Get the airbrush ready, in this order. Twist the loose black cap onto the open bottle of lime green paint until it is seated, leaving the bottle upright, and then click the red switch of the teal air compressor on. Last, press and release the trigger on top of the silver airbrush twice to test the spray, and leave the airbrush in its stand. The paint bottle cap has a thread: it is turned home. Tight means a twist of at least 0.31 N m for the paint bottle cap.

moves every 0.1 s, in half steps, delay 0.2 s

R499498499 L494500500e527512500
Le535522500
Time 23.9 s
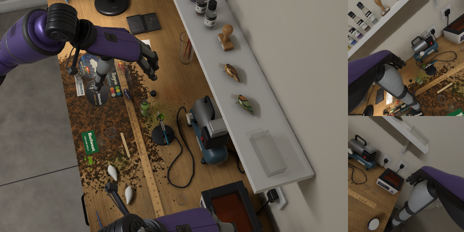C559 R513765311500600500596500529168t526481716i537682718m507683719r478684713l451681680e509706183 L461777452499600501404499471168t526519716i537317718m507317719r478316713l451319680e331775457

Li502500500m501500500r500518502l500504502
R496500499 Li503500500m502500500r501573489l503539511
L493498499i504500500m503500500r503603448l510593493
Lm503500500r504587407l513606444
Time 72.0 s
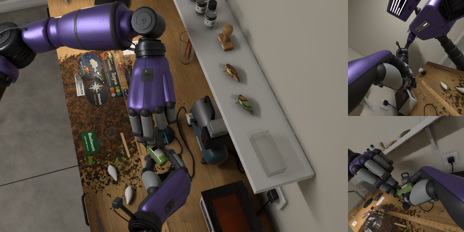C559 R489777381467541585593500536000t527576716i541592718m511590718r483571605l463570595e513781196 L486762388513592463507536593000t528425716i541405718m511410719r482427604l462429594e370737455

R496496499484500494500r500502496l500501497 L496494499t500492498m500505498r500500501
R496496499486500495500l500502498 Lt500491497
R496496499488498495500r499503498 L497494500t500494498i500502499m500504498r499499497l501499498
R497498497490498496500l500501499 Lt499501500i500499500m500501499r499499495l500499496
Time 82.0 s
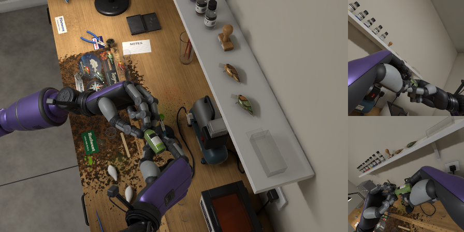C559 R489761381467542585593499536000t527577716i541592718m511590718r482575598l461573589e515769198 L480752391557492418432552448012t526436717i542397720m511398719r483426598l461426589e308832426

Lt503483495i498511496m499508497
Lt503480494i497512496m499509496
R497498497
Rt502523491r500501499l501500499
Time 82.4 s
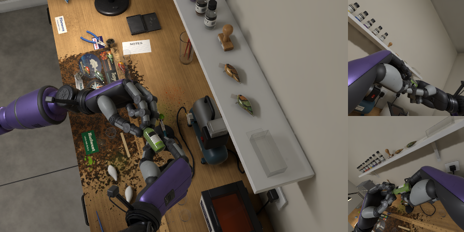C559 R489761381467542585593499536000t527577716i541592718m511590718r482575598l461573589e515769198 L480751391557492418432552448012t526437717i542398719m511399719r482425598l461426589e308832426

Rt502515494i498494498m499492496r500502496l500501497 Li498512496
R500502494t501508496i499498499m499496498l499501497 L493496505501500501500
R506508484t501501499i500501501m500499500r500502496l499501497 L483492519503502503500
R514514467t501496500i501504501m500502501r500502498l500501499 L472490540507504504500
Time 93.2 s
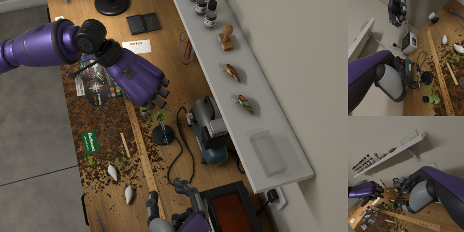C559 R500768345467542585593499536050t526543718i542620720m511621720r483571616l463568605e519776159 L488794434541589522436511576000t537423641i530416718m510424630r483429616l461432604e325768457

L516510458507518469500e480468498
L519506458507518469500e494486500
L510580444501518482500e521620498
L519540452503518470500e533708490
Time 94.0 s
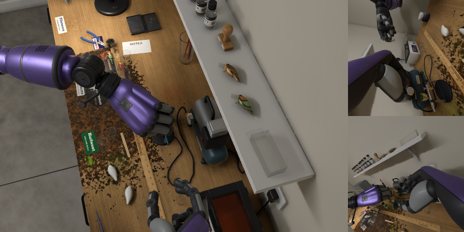C559 R500768345467542585593500536050t526543718i542620720m511621720r483571616l463568605e518776159 L502797416575564518461521590000t537423641i530416718m510424630r483429616l461432604e318779454

L536510457503516467500e560646457
L535512462503514473500e566630457
L534516480501508482500e569606460
L528512493499504489500
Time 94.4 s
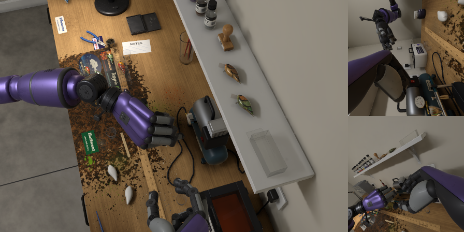C559 R500768345467542585593499536050t526543718i542620720m511621720r483571616l463568605e518776159 L511798406592539509480526594000t537423641i530416718m510424630r483429616l461432604e324808445

L515506498
hold
L494498500
hold
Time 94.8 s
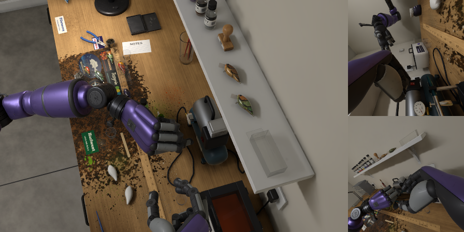C559 R500768345467542585593499536050t526543718i542620720m511621720r483571616l463568605e518776159 L517800404595532507484527595000t537423641i530416718m510424630r483429616l461432604e329817441

hold
hold
L496498502
hold
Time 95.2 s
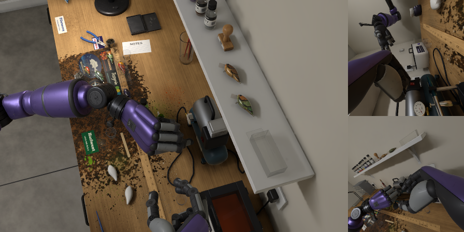C559 R500768345467542585593499536050t526543718i542620720m511621720r483571616l463568605e518776159 L516800405594532507484527595000t537423641i530416718m510424630r483429616l461432604e329817441

L496500502
hold
hold
L506498503
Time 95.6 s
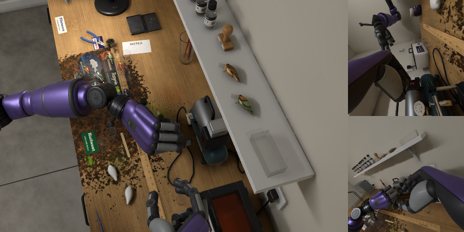C559 R500768345467542585593499536050t526543718i542620720m511621720r483571616l463568605e518776159 L516801405594532507484527595000t537423641i530416718m510424630r483429616l461432604e329817441

L517496505
L519496506500502500500
L516494506
L512494505
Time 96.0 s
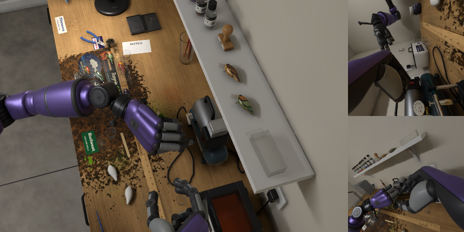C559 R500768345467542585593499536050t526543718i542620720m511621720r483571616l463568605e518776159 L520801406594532506484526595000t537423641i530416718m510424630r483429616l461432604e333818441

L510496504
L510498504
L510500504
L509498505
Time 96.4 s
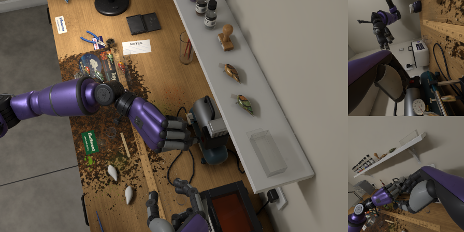C559 R500768345467542585593499536050t526543718i542620720m511621720r483571616l463568605e518776159 L523800406594532506485526595000t537423641i530416718m510424630r483429616l461432604e337818441

L512498505i500501500
L515500508
L513500506i500499500
L513500509
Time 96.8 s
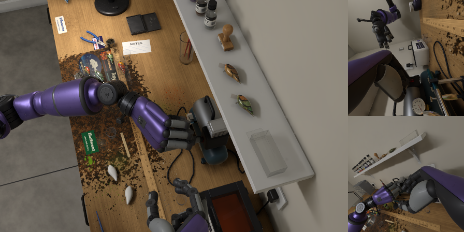C559 R500768345467542585593499536050t526543718i542620720m511621720r483571616l463568605e518776159 L525800407594532505485527595000t537423640i530419717m510424630r483429616l461432604e339819441

L512502508
Li499496501
hold
Li499495502
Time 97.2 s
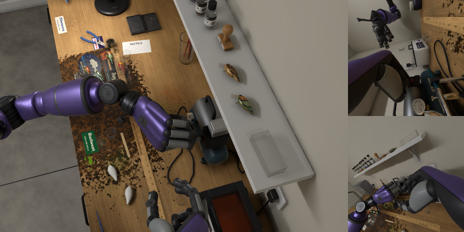C559 R499768345467542585593499536050t526543718i542620720m511621720r483571616l463568605e518776159 L526799407595532505486527595000t537424641i531420717m510424630r483429616l461432604e340819441

hold
L505504507i499494502
L487504502i499494502e507500501
L470502497499498501500i499494502
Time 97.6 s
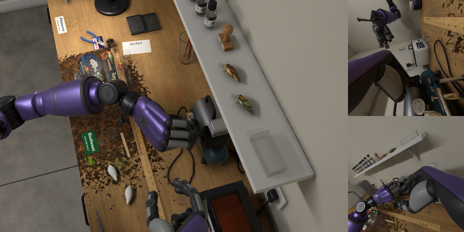C559 R500768345467542585593499536050t526543718i542620720m511621720r483571616l463568605e518776159 L525799407595532505485527595000t537423641i530418717m510424630r483429616l461432604e340819441

L462498500495498509500i499497501
L461494508492500517500i500502499
L465492517490500526500
L473494524486500533500
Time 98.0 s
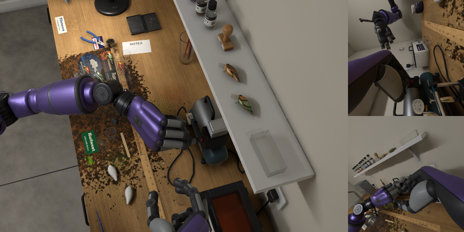C559 R500768345467542585593499536050t526543718i542620720m511621720r483571616l463568605e519776159 L519800407592538505483529594000t537423640i530414719m510424630r483429615l461432604e333813444

L474494528483502533500i500502499
L475492531482502532500i500501500
L473494530482500532500e542466516
L476492529483500531500i500502500e545470513
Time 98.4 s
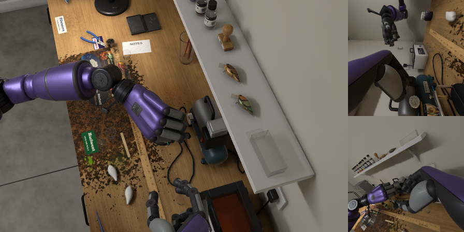C559 R500768345467542585593499536050t526543718i542620720m511621720r483571616l463568605e519776159 L513801412580559498476535590000t537423640i530417717m510424630r483429616l461432604e334800450

L476494529482500529500i500499500
L476496529480500531500i500499500
L476500529480500531500
L479498529480500528500i500501500
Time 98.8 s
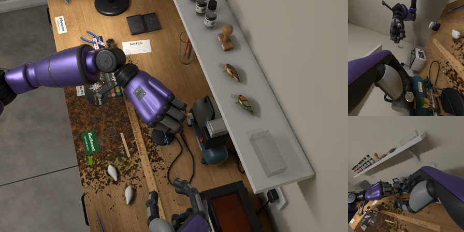C559 R500768345468542585593499536050t526543718i542620720m511621720r483571616l463568605e518776159 L507801418564575488468542585000t537423640i530417718m510424630r483429615l461432604e339793453

L477498528480500528500
L477500528479500529500i500500501
L477502531479498529500i500499500
L479502529479498527500
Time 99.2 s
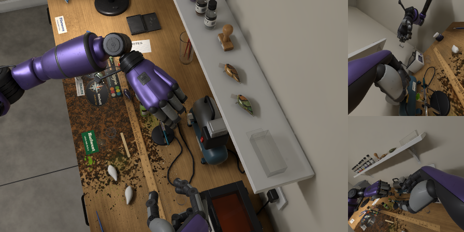C559 R500768345468542585593499536050t526543718i542620720m511621720r483571616l463568605e518776159 L502801423547584473459547578000t537423640i530418717m510424630r483429616l461432604e346791453

L479502527479500527500
L479504527480500525500i500503499e562504494
L483512522484500521500i500501500e555506493
L487522515488500516500e549514491
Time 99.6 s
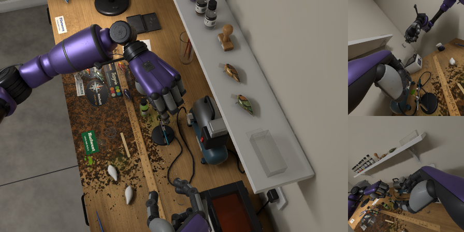C559 R500768345468542585593499536050t526543718i542620720m511621720r483571616l463568605e518776159 L496802429530586458450552569000t537423640i530416718m510424630r483429616l461432604e352791453

L492532506495500509500e541518491
L496536502500500503500
L496524499501500501500
hold
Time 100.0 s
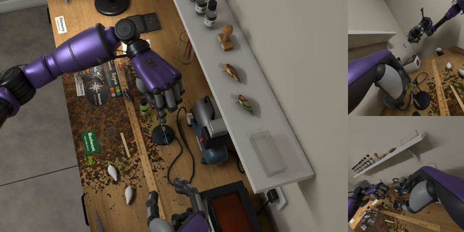C559 R500768345467542585593499536050t526543718i542620720m511621720r483571616l463568605e518776159 L494808431524585452446552566000t537423640i530416718m510424630r483429616l461432604e354793452

hold
hold
L499506499
L500514497
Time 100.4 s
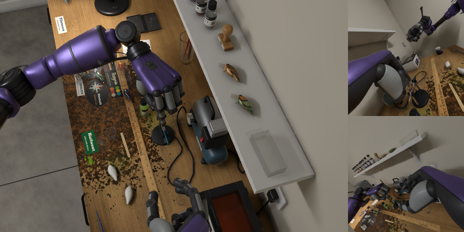C559 R500768345467542585593499536050t526543718i542620720m511621720r483571616l463568605e518776159 L494809431523585452446552566000t537423640i530416718m510424630r483429616l461432604e354793452

L499520499
L497518500
L496514502
L496514499
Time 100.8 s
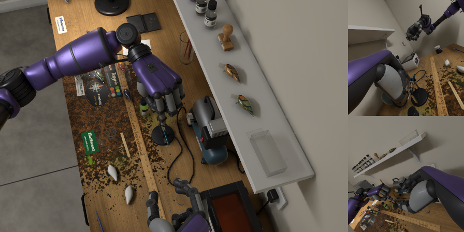C559 R500768345467542585593499536050t526543718i542620720m511621720r483571616l463568605e518776159 L495812431523585453446552566000t537423640i530416718m510424630r483429616l461432604e354794452

L497516500
L497518500
hold
hold
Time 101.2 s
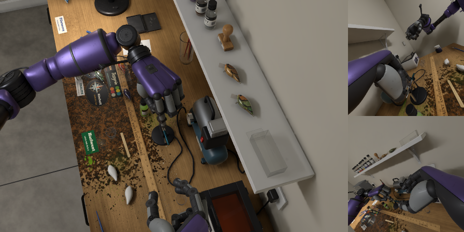C559 R500768345467542585593499536050t526543718i542620720m511621720r483571616l463568605e518776159 L494814431524585452446552566000t537423640i530415718m510424630r483429616l461432604e354795452

L497504497
L498494496i501503499
L498488496
L498486496i500503499
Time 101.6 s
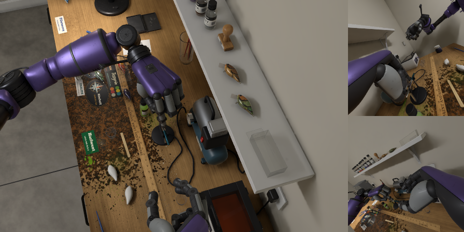C559 R500768345467542585593499536050t526543718i542620720m511621720r483571616l463568605e518776159 L494813431523585452446552566000t537423640i530415718m510424630r483429615l461432604e354795452

L497494497i500503499
L496504499i499500500
L496514502i500499500
L496516502i500498501
